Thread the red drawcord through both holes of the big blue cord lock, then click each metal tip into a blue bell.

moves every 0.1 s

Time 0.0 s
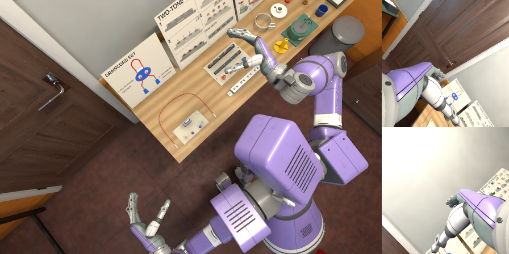C579 R525642342403521512508482598096t515488623i521606624m504606625r487607622e623677346 L463668232518513597596478485096t515512623i521394624m504394625r487393622e489731170

hold
R500498500 L500498500
R500493499e498497500 L500493500e502493496
R501486499e497492499 L500487499e505486494
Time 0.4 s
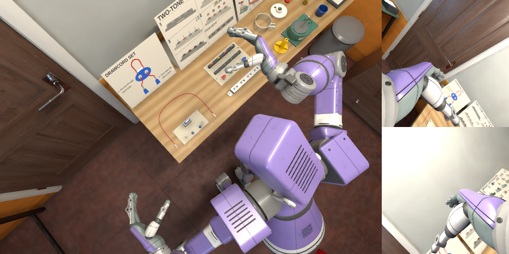C579 R525640341403521512508482598096t515488623i521606624m504606625r487607622e622677346 L463665232518513597596478485096t515512623i521394624m504394625r487393622e489729169

R501479499e498486498 L501481499e505481494
R500475500e497481498 L501476499e502476495
R500471499501500500500e497477498 L500471500e498472494
R500472499e499477497 L500472500501500500500e498472495
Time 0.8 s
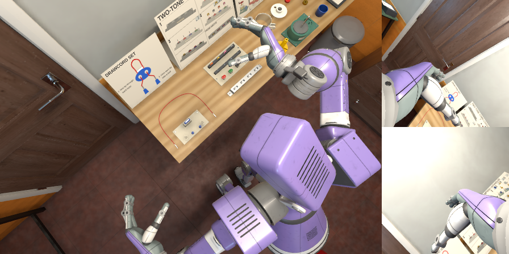C579 R525628341403521512508481598096t515488623i521606624m504606625r487607622e621668345 L464654231518513598596479485096t515512623i521394624m504394625r487393622e489718167

R500477500e500480498 L500477500e500478497
R500479500e500481498 L500479500e500479498
R501479500500500501500e501481497 L500480500e501480498
R500480500e501482497 L500480500e501480498
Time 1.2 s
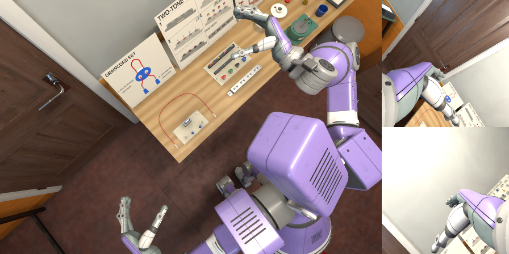C579 R525619341403520512508481598096t515488623i521606624m504606625r487607622e621660344 L464645231518512598596479485096t515512623i521394624m504394625r487393622e489709166

R500479500e501480497 L500479499500500501500e501479498
R500480500e502480497 L500480499e501480498
R500481500e502481496 L500481500e502481498
R501479500e502480496 L500480500e501479498
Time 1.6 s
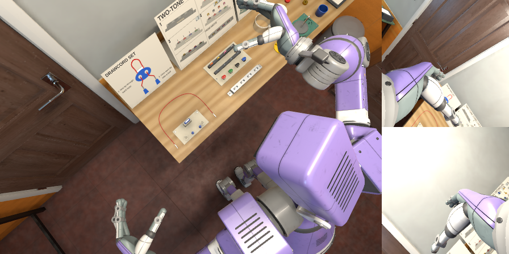C579 R525610341403520512508481598096t515488623i521606624m504606625r487607622e621651342 L464636231518512598597479485096t515512623i521394624m504394625r487393622e490700165

R500481500e502481496 L500481500e502480498
R500482500e502482495 L500481501e502480498
R499487501e503484495 L500485501e504483499
R499492502499500499500e505488495 L499490501499500499500e507487499
